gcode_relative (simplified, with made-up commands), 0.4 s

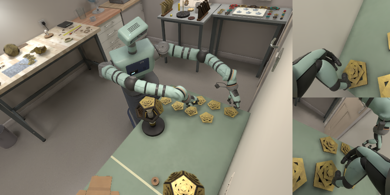R 576 194 60, 0 0 -100, 10 99 0, 13, tips 14 22 91, 14 57 92, 5 37 62. L 702 406 60, -1 0 -100, -100 4 1, 13, tips 14 -21 91, 14 -58 91, 5 -37 62. Base. Camera 1139 -231 927, -67 16 -73, 39 91 -16

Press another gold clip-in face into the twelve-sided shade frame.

T1 G91 G1 X0.4 Y-2.3 Z-0.1 A0.0 B0.0 C0.0 S12.6
T2 G91 G1 X0.2 Y-0.9 Z-0.4 A0.0 B0.0 C0.0 S12.9
